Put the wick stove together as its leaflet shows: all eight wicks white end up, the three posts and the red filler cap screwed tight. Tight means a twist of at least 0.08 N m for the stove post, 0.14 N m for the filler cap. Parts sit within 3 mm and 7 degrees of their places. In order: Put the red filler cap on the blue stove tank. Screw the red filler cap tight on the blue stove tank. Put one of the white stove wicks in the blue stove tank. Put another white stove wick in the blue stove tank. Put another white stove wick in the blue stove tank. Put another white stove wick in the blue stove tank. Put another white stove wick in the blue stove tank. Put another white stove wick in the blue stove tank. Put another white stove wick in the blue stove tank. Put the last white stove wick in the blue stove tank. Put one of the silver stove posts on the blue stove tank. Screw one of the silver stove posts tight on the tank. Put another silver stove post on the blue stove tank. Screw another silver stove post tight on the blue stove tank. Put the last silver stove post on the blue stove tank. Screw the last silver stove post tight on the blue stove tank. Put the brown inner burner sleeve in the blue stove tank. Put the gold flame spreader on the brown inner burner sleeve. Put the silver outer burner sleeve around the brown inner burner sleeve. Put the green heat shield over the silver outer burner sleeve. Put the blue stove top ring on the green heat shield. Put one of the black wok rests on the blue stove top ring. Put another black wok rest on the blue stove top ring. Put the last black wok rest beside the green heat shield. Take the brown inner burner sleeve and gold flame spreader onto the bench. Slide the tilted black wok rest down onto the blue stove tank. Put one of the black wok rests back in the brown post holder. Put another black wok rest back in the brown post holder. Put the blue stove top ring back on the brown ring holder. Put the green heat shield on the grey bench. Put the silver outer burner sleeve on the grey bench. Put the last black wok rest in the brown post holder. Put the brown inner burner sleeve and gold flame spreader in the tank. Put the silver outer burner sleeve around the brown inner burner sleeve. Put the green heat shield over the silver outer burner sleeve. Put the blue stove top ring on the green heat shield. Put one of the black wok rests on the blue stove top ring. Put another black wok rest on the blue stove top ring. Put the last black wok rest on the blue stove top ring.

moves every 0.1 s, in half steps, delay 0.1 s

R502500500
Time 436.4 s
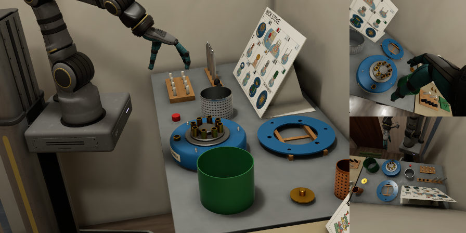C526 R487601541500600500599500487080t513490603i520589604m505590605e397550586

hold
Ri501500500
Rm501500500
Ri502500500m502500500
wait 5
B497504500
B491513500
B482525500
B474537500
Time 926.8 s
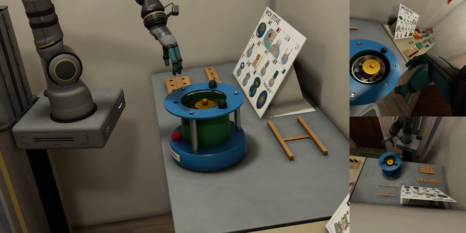C526 R489603544500600501538501407059t512503604i520576605m505575605e400539565

Rt500488499i494510499m500467466
Ri496507499m500480466
Rm500492482
Rm501498491
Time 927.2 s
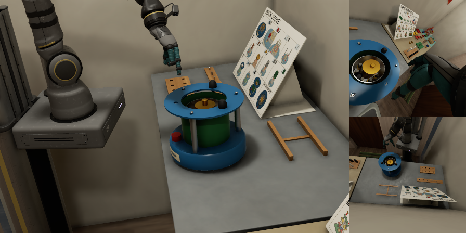C526 R489603544500600501538501407059t512491604i514587604m504538573e400539565

Rm500500496
Rt500502501i499498501
Rt500508501i499493501m500500498
Rt500511501i499489501
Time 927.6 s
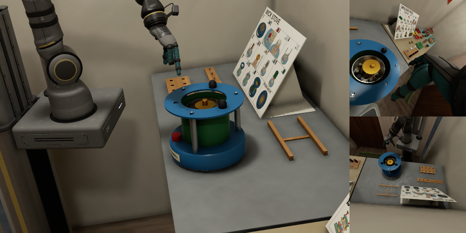C526 R489603544500600501538501407060t512490603i513588604m505537563e400539565

Rt500511501i500488501
Rt500509500i500488500
Rt500506499i500488500
Rt500504498i500489500
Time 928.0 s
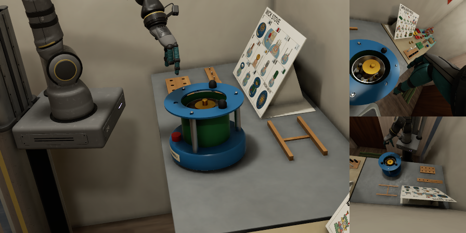C526 R489603544500600501538501407040t512503606i513574606m505537562e400539565

Rt500507499i500490500
Rt500510500i500495500
Rt500511500i500496500
Rt500502500i500495499
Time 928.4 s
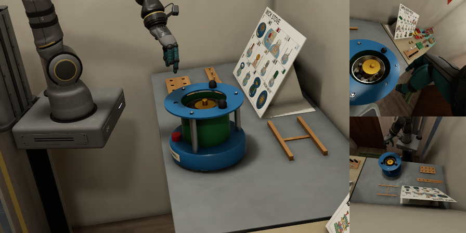C526 R489603544500600501538501407026t512510604i513562606m505537562e400539565

Rt500499500i500498500
Rt500503500
Rt501505499i501496499
Rt500502500i500501500
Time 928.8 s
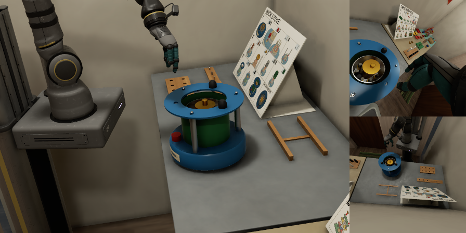C526 R489603544500600501538501407022t512514604i513560605m505537562e400539565

Rt500502500i500501500
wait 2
Rt500500501i500502501m500500501
Rt500493501i501508501m500499508
Rt500485501i501518501m499510527
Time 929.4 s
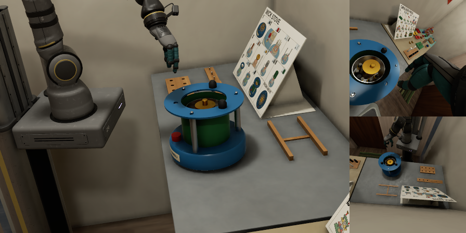C526 R489603544500600501538501407018t513518605i513561605m505537562e400539565

Rt500477499i504520500m499535540
Rt500480499i505518499m500547534
Ri505510498m501540516
Rt500492498i504507498
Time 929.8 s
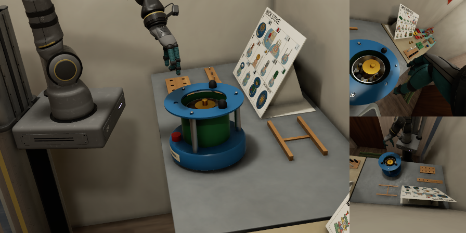C526 R489603544500600501538501407062t513497605i516582606m504563603e400539565

Rm501513500
hold
Rm500505500
hold
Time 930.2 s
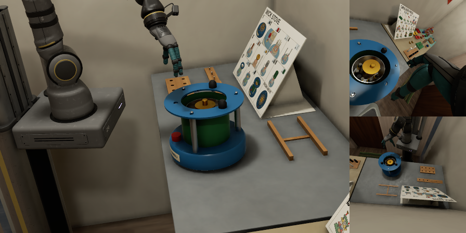C526 R489603544500600501538501407080t513490603i520587605m505588606e400539565

R504500499500498500500t500509501i500496500m500496499
R512502500500492500500i500495501m500490500
R521506502500486500500t500508501i500496500m500495500
R529510502500480500500i500500499m500494500
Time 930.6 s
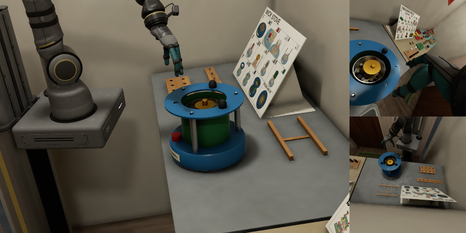C526 R490603544500600501540501408072t513497604i520581607m505583605e400539565

R538512505500474500500i500503498
R546514505500468500500t500501500i500503498
R552518506500464500500t500504500i500506498
R554520505500460498500t500501500i500507498
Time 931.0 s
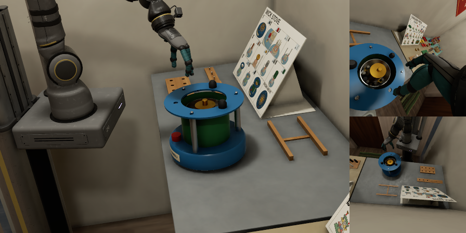C526 R497606545499600501554501416067t513499604i519579607m505580605e404539566

R554522505500458498500i501503498
R548528505500458498500i501502498
R540534504500458500500t500499500i501501499
R529542502500458500500i500502498
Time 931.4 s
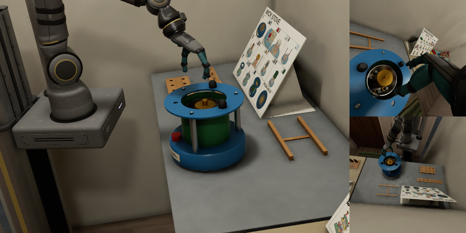C526 R506610546500600500574500432067t513500604i520580607m505580605e410538568

R520546500500460500500i500503498
R510550500500462498500t500501500i500506498m500499500
R504548499502466498500t500506501i500505499m500497500
R500542500502470500500t500512501i500502500m500494500
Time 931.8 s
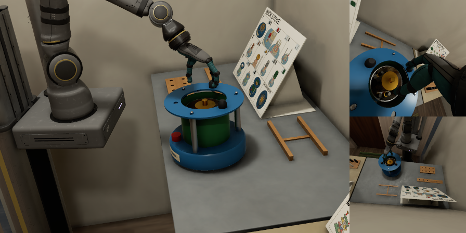C526 R509618547500600500588500452067t513500604i520580607m505579605e414539569

R502534498500476500500t500499500i500503498m500501500
R502524498500484500500i500500499m500502500
R502516498500490498500i500500499
R500510498500494498500i500499500
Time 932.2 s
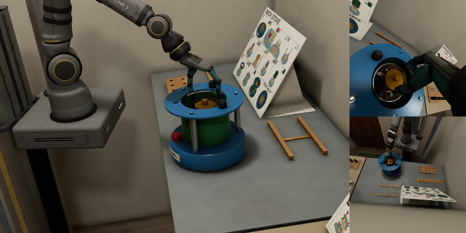C526 R509624547500600500594500465065t513502605i520582606m505578605e417539569

R500506500500496500500t500498500i500497500
hold
hold
hold
